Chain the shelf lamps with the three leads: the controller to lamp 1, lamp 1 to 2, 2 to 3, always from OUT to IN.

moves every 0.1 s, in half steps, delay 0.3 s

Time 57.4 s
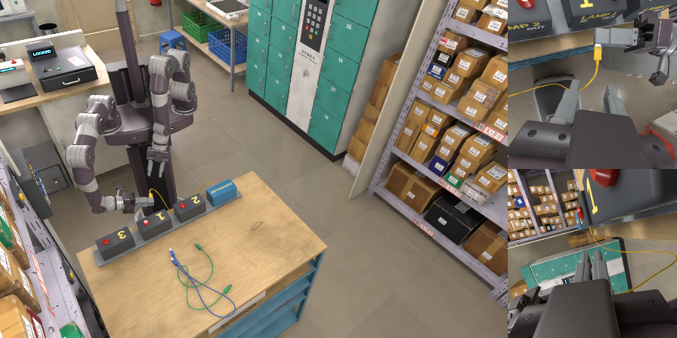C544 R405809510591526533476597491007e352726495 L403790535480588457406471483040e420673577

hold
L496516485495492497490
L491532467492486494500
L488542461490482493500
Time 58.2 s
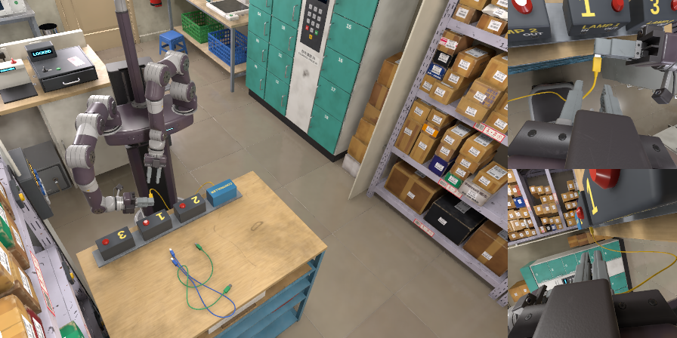C544 R405809510591526533476597491007e352726495 L401798526489586450407473473030e413682572

L497528479496494499500
L500524483498498499500
L500520486
L501512491
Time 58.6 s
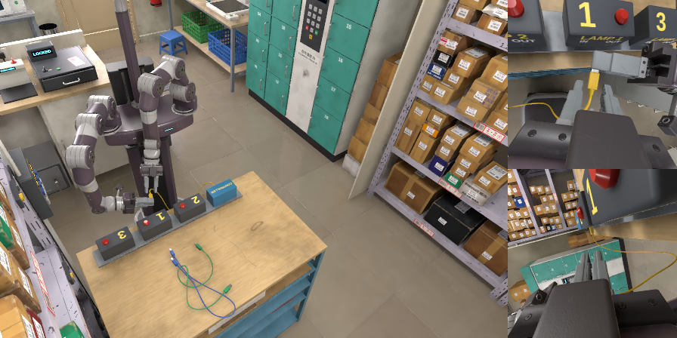C544 R405809510591526533476597491007e352726495 L400806519496584446409474467030e409690567

hold
hold
hold
L501498503500500500470
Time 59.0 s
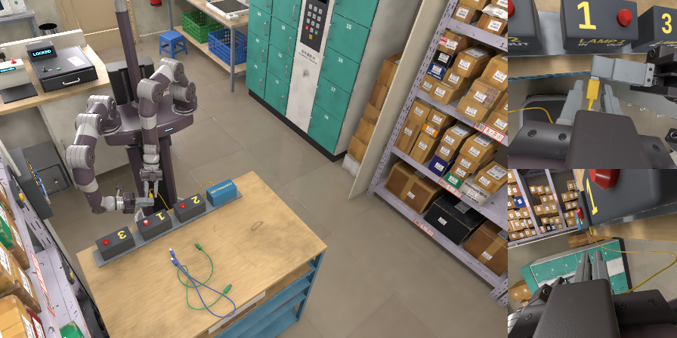C544 R405809510591526533476597491007e352726495 L400809517496584446409475467030e408694565

L501498503
hold
hold
hold
hold
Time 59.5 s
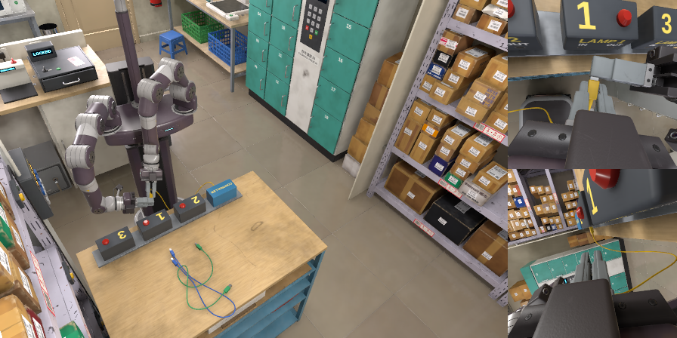C544 R405809510591526533476597491007e352726495 L400809517497584446409475467015e408693565

R501498503500500500533
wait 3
R487494498
R463488490
R446478480498500503500 Le504502505
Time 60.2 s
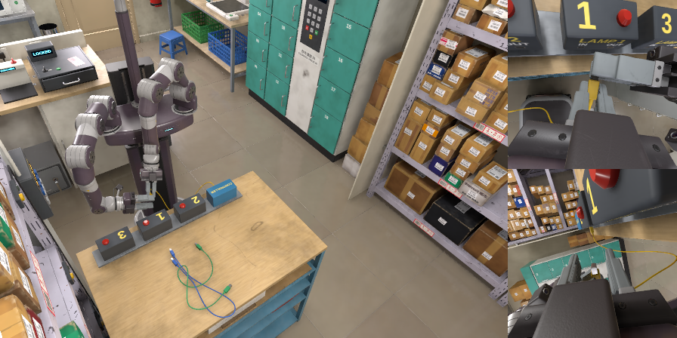C544 R405809510591526533476597492040e352726495 L400809517497584446409475467015e408693565

R439468473496504507500
R453454470489510517500 L501500503
R478440465480520533500 L503504502499498497500
R498430464472526544500 L504508501501494496500
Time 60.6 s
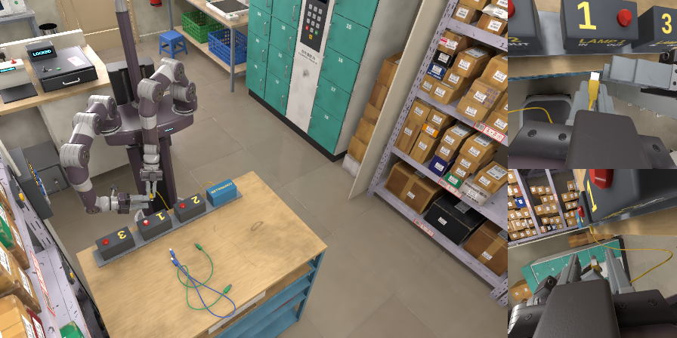C544 R396806506591527532474596491040e342721495 L400809517496584446409475467015e409694565

R501426467469526549500 L506510499502492494500
R499426466469526549500 L504514498503492492500
R498424464467526548500 L502518497504492493500
R497420462466526547500 L503520495506488492500
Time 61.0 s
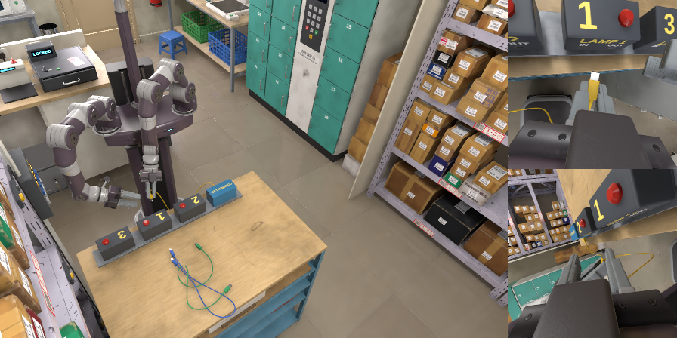C544 R392794498584552512450585483040e344691502 L400810517500584446410477464015e407695564

R495416461466526547500 L503522495505486489500
R495410458466528547500 L505526496506486487500
R494402455466528547500 L505528496506486487500
R494396455471526546500 L503526495506486487500
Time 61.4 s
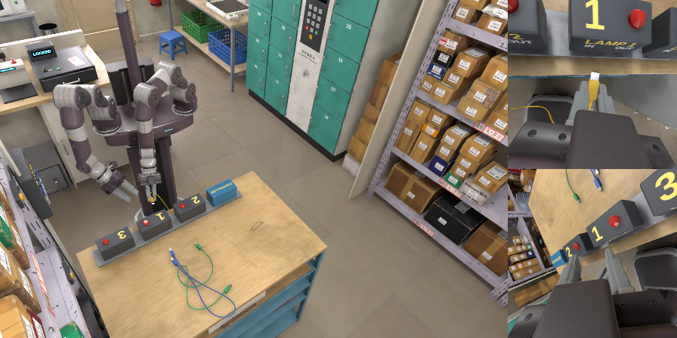C544 R391778490560577481421557479040e355664523 L401815515509586450411484457015e402699561

R496394459479524546500 L503524495506486487500
R498400464486522539500 L505520496504488491500
R500416471493516532500 L504516498503492492500
R502444479498510521500 L503510499502494494500
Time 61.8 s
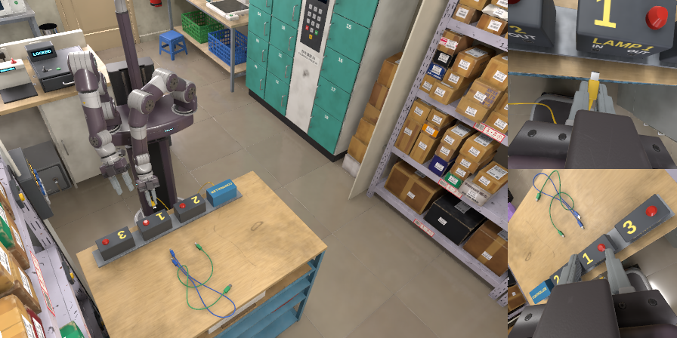C544 R389757481526585455404523487040e360650547 L401821514522587455415494447015e397705556

R502474489
hold
R502498501499500502500
hold
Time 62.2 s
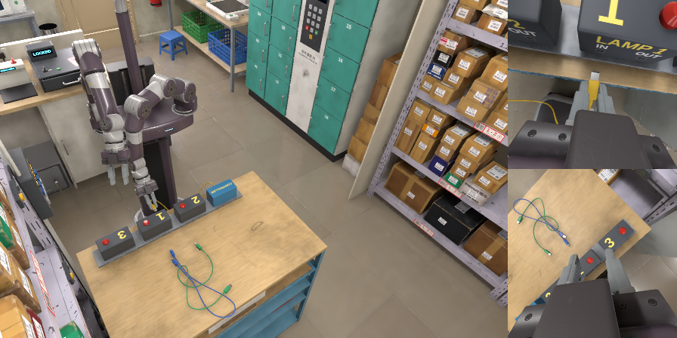C544 R389742476504586450400504497040e360648552 L402824513529586459419500442015e395708555

hold
hold
hold
L502498501
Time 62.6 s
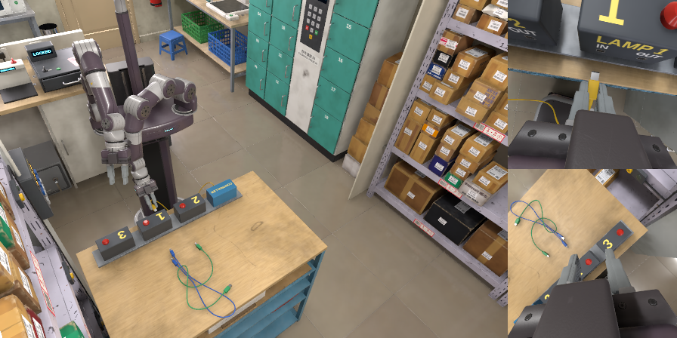C544 R389742476504586449400503497040e361648552 L402824513529586459418500442015e395708555

hold
hold
hold
L508506488497500501500
L514514473
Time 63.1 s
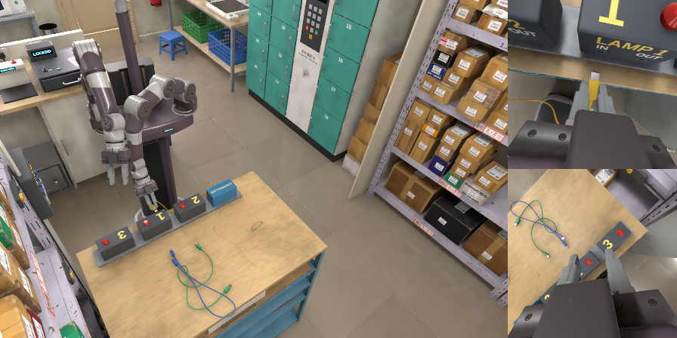C544 R389742476504586449400503497040e361648552 L402824513529586459418500442015e395708555

L516514470497500501500
L516508477
L512502482497500501500
L512498486
L511496488
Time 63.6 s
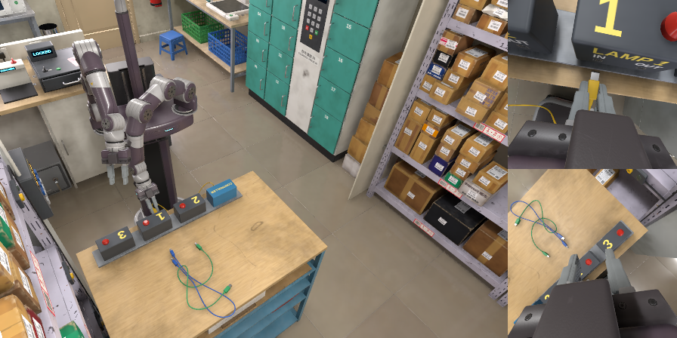C544 R389742476504586449400503497040e361648552 L405827507529586458419499442015e398712552

L511498488
hold
L504496493
hold
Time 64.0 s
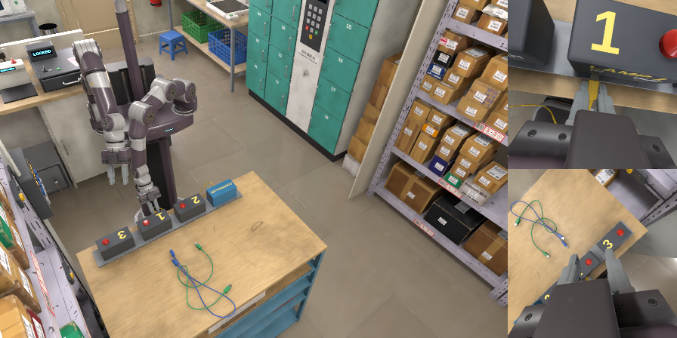C544 R389742476504586449400503497040e361648552 L407827504529586458419499442015e400713550

hold
L507496490
L512496486
L515496481
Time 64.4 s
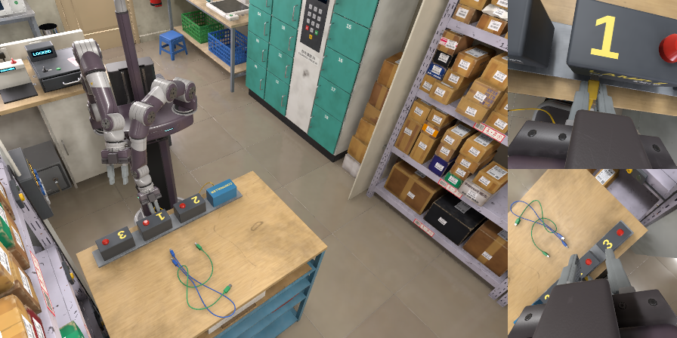C544 R389742476504586449400503497040e361648552 L407827503529586458419499442015e400713550

L517496478
L517498478
hold
hold
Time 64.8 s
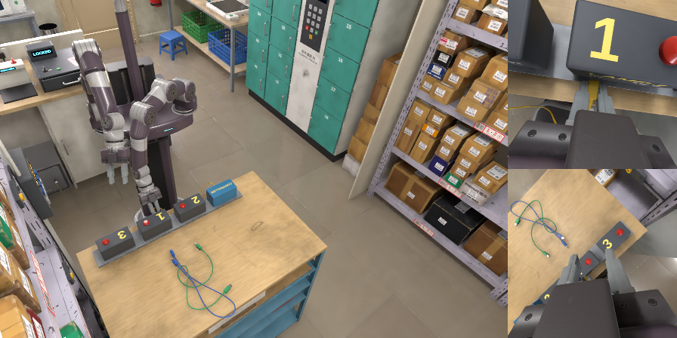C544 R388742477504586449400503497040e361648552 L408827503528587458418499443015e402713549

hold
L503498495
L498498503
L496498507
hold
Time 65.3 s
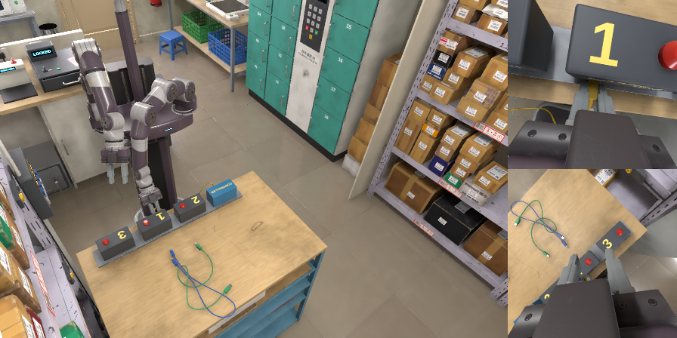C544 R388742477504586449400503497040e361648552 L408827502528587458418499442015e402713549

L498496506
hold
L499498504
hold
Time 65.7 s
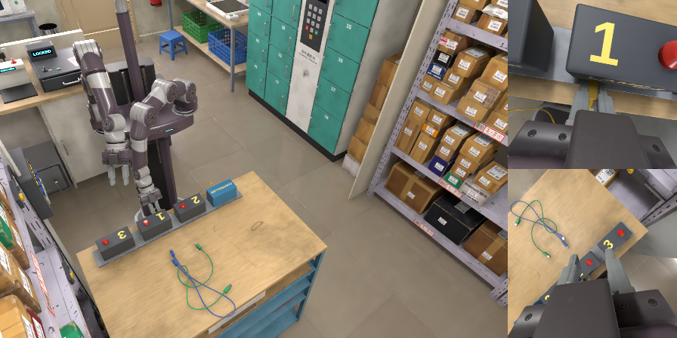C544 R389742475504586449400503497040e361648552 L408827502529586457419499442015e401713550

hold
hold
L499498504500500500535
hold
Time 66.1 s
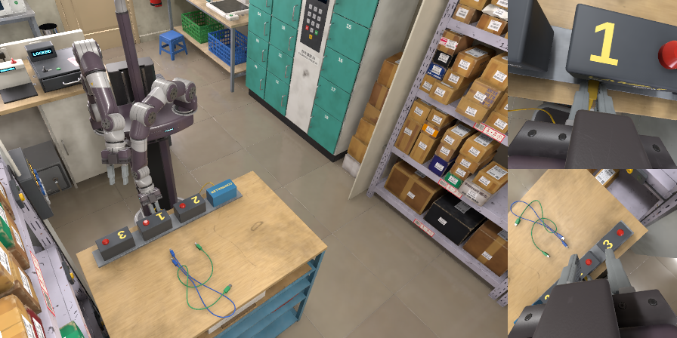C544 R389742476504586449400503497040e361648552 L408827502529585457419499442015e401713550

hold
hold
L501496503
R501510503 L494476513
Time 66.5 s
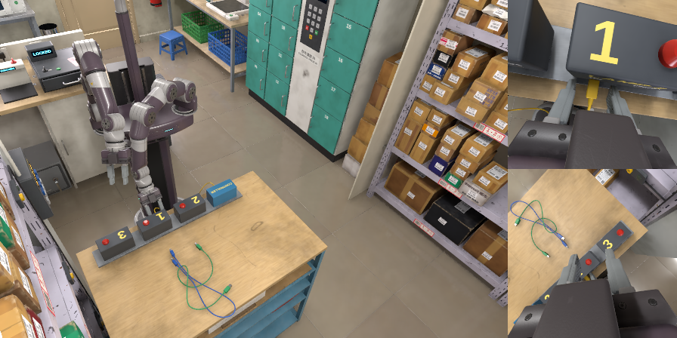C544 R389742476504586449400503497040e361648552 L408827502529585457419499442050e400713550

R501526503 L488450528
R501538503 L517434536500496500500
R501544503501502503500 L556428538500492500500
R503548502 L592430536502488501500
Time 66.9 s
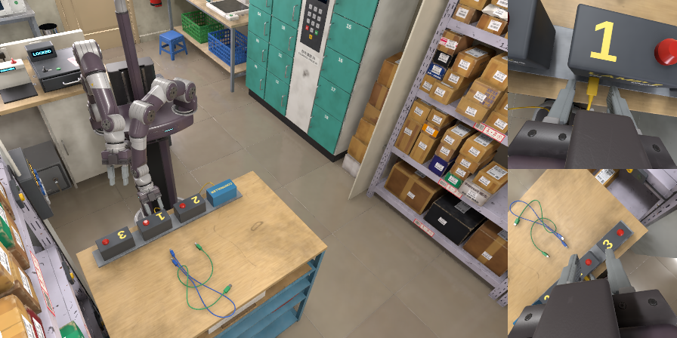C544 R389745476504586449400503497040e362649550 L407822505529585457419498442050e399708552

R503548502 L608434533502486501500
R503548502 L613436533503486499500
R501546503501500503500 L613436533501486498500
R498544503 L615436534501484498500
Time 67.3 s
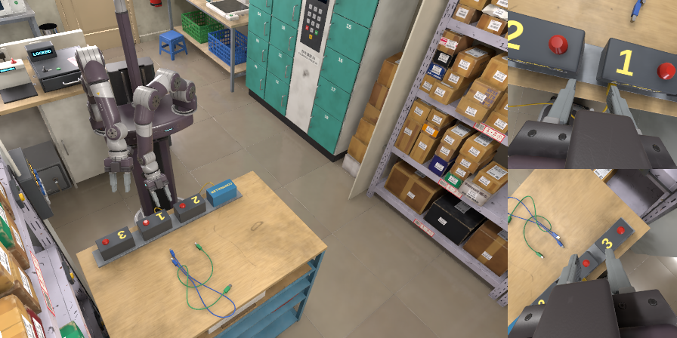C544 R389757475502586450400502498040e366653544 L426806512531586460424498435050e411693555

R499542502 L615436534501484498500
R501534503 L613436533501486498500
R501526503 L613436533501486498500
R501516503 L613436533503484499500
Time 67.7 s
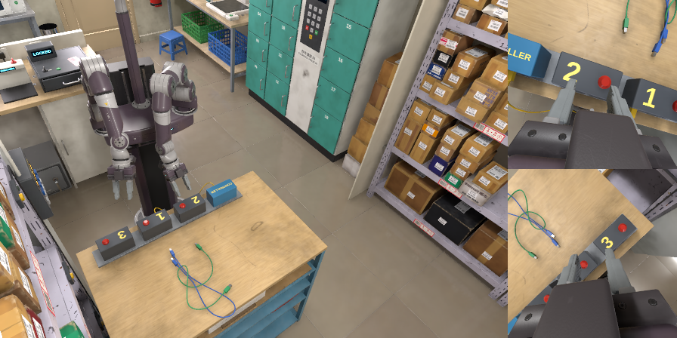C544 R389767475501587450400500498040e369659539 L449793519535586464430498428050e427679561

R499504502500502500500 L613436533503484499500
R499498502 L613438533501484498500
L611438532501486498500
L592446529501488498500
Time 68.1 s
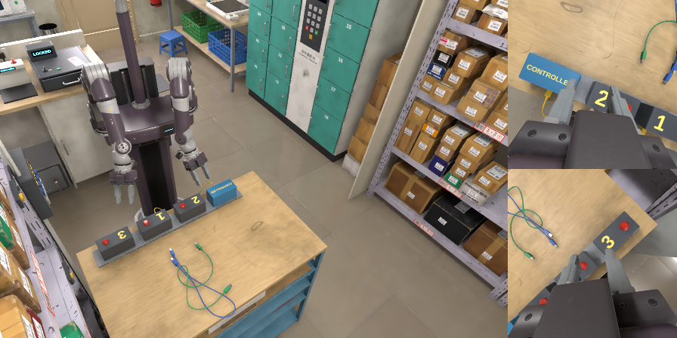C544 R389769475501587450400500499040e370662537 L473780525538587468438499422050e442668570

L572458522501490498500
L541476514
L515490506
hold
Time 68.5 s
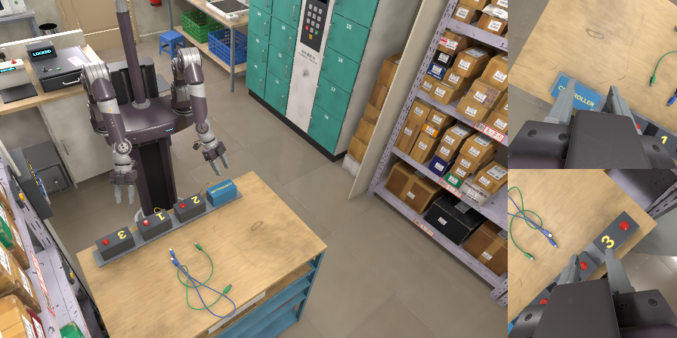C544 R389769475501587450400500499040e370662537 L489771530540587471444499417050e451661577

L499498502
B501500501
B505495506
B514485516
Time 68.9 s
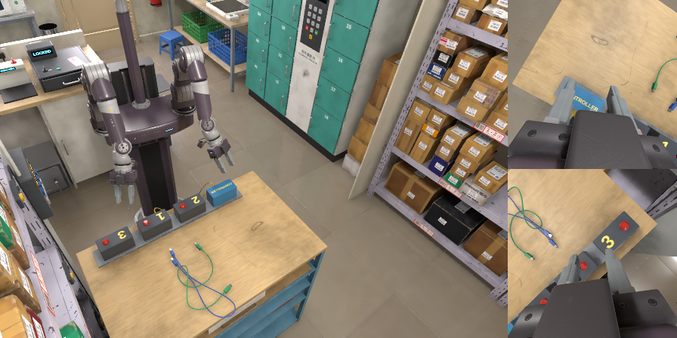C544 R389770475501587450400500499040e370662537 L491770530541587472444500417050e451660578

B524473529
R494504491 B533465539
B538460545
B538459545
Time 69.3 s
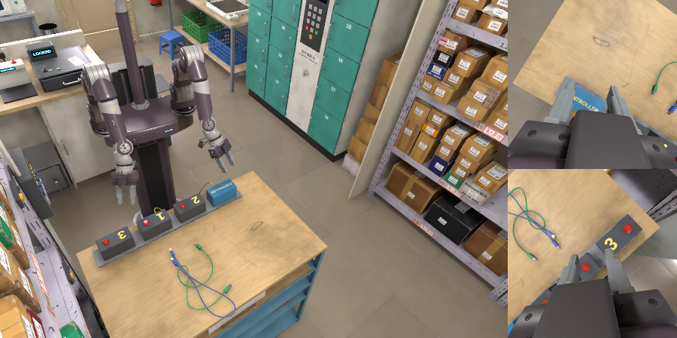C544 R394769470503586450400500495040e371662529 L493769530542587473448499414050e450660574

B534463541
B526472531
B515484519
hold
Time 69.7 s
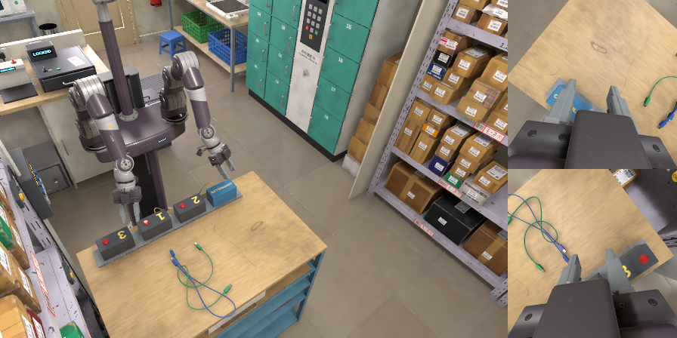C544 R404770447509587451402500482040e374662507 L495770519546587480459500409050e448660561

hold
hold
hold
hold
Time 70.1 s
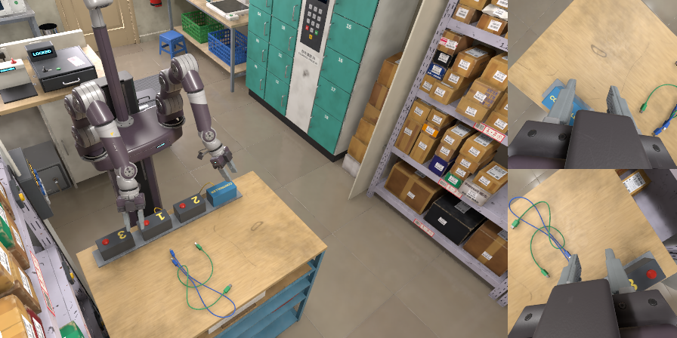C544 R408769445511587451402500479040e375661502 L496769520546587481463499407050e447660559

hold
hold
hold
hold
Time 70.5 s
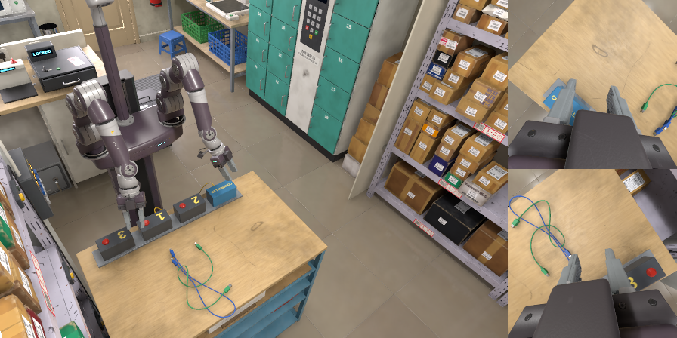C544 R408770444511587451402500479040e376662501 L497770519546587481462500407050e448660558

hold
R510506504500484508510 L518500505500506500500
R521514507501466518500 L539502509500514500500
R534522512501452524500 L559504518500520500500
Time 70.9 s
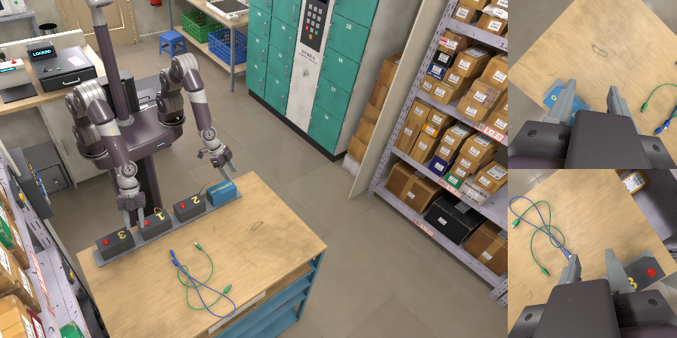C544 R408769445511587451402500479040e376662502 L496770520546587481462500407050e447660558

R539524515502446525500 L569502522500522500500
R539524518501442527500 L575502525499524499500
R539526518501442527500 L575502525499526499500
R538526516500442525500 L575502528500526500500
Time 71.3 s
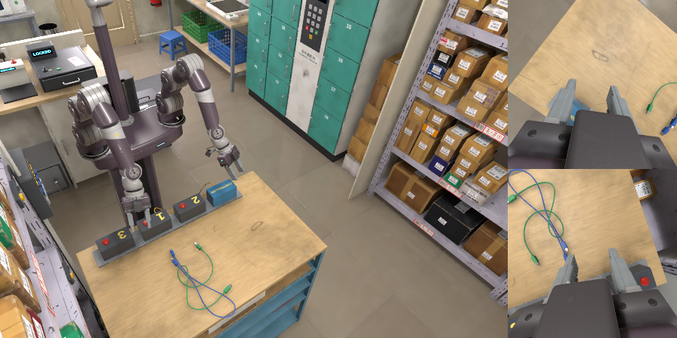C544 R415774447511589456418484446050e382664499 L510771523543587475449500414050e454663562

R539526515501440524500 L576502527500524500500
R541526513500440523500 L576504524499524499500
R541526513500440523500 L577504522499524499500
R538524513500440523500 L572502522499524499500
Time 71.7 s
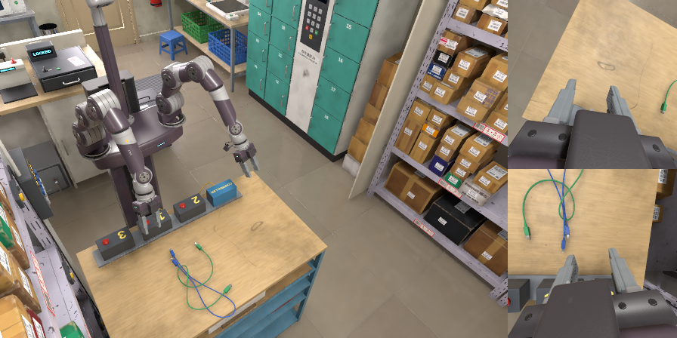C544 R423780450511591461447472420050e389668496 L524772528538587468435500424050e463669569

R539524515501440521500 L562500521499522499500
R537526515501440521500 L549500516499516499500
R537526515500438520500 L534500512500512500500
R538526513500438520500 L517498506
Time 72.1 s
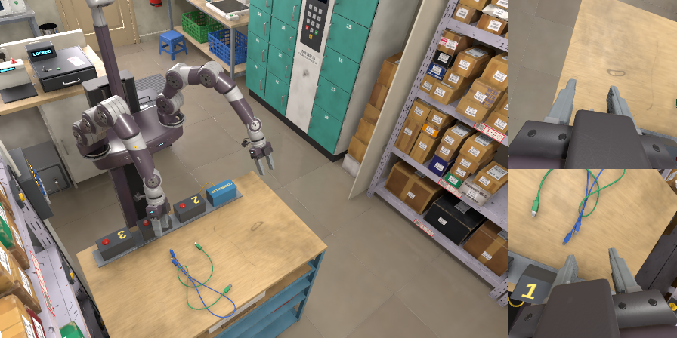C544 R433786453511594467496467406050e396673495 L541773533531587461422500437050e472677574

R538526513501438518500
R538526513501436518500
R538526513503436517500
R539526515501436516500
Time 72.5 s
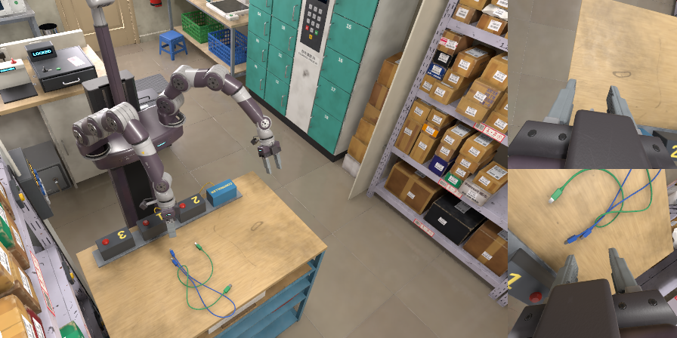C544 R440792456510595471537470412050e402680495 L545773534529587460420499441050e476680575

R539526515501436516500
R538528516503436514500
R538528516504436513500
R535530513505434511500
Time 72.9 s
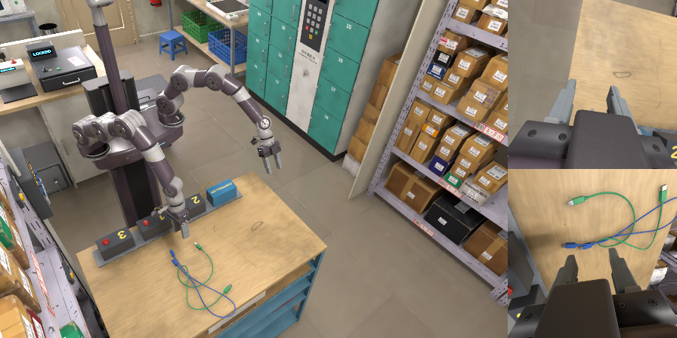C544 R449798458509597477575478438050e407687495 L545773534529587460420500440050e476680575

R532532513505434511500
R528536512505434511500
R525538512506436509500
R517542509507436510500
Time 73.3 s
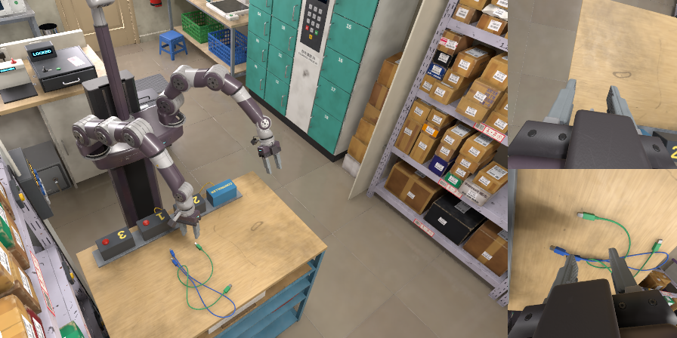C544 R458805462508599486598490485050e412697495 L545773534529587460420500440050e476680575

R508544506507436510500
R501544504508436509500
R496542504508440509500
R494534503507452507500
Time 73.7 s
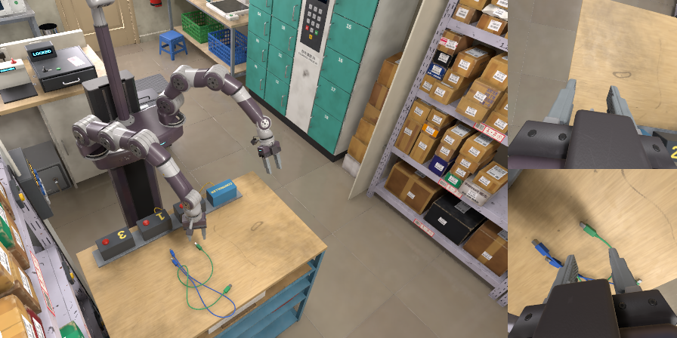C544 R462814463505600493597497525050e415709493 L545773534529587460420500440050e476680575

R496522501504468504500
R496510501503484503500
hold
hold
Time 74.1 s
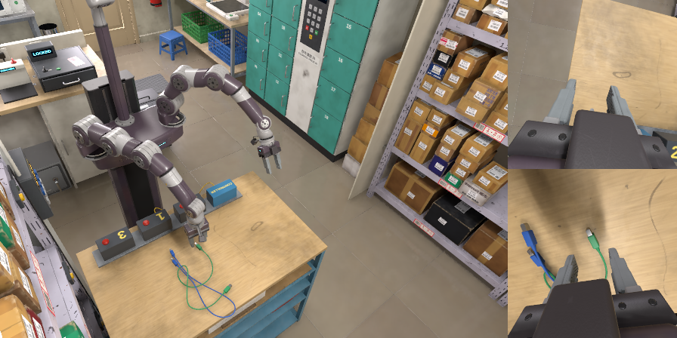C544 R462821464500600500582500558050e416719492 L545773534529587460420500440050e476680575

R497498500500500497500
hold
hold
hold
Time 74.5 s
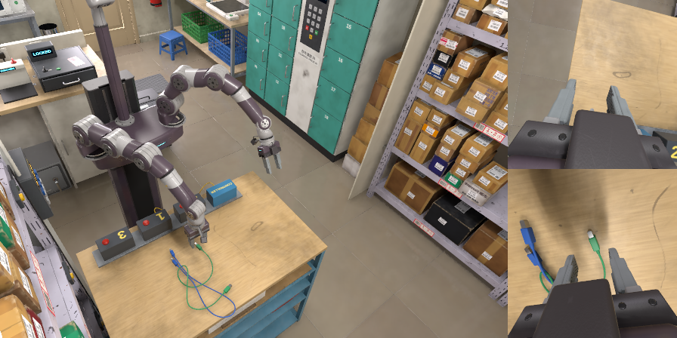C544 R462822464500600500581500559050e416720492 L545773534529587460420500440050e476680575

hold
L494498500
R494496500 L493498498
L493496498
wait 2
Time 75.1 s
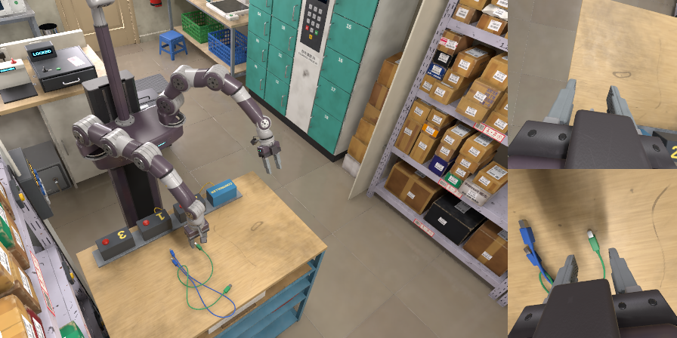C544 R461821464500600500581500559050e416719492 L544773534529587460420500440050e476680575

hold
R487514515500502500474
R478530529
R475536535499502501500
R475534532499502501500
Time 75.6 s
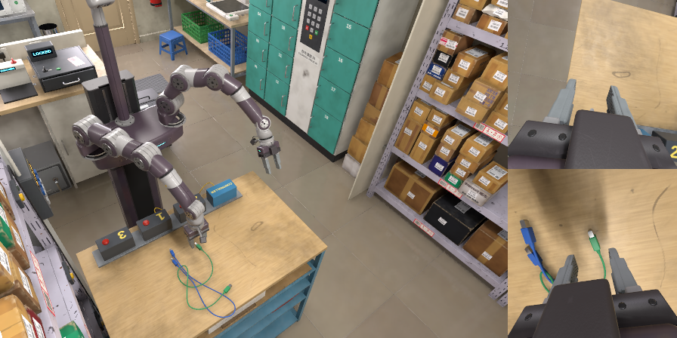C544 R461823465500600500581500558045e416719492 L544773534529587460420500440050e475680575

R483532522500502500500
R490528510
R494524503
R496518501
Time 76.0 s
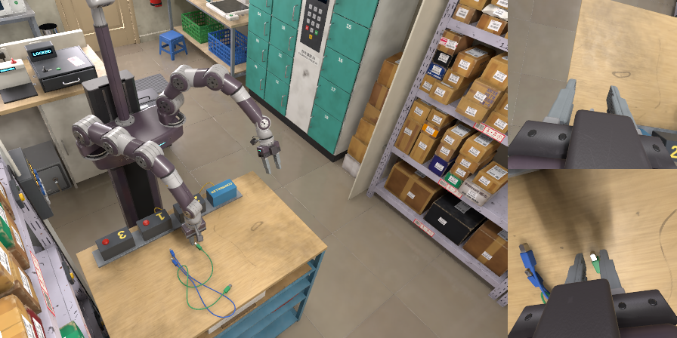C544 R457830471499600500582501557024e417720494 L544773534529587460420500440050e475680575

R499510501
hold
R497498500
hold
